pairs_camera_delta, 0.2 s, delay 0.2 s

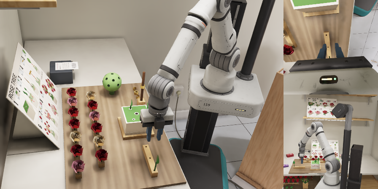R 45 158 1117, -8 82 56, 97 -7 24, 28. Base. Camera 870, 8 -82 -57

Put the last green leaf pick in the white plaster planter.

position x=+4 y=+63 z=-61 rotation rx=+0.1 ry=+0.1 rz=+0.0 | base forward=+0 left=+0 turn_left=+0.0
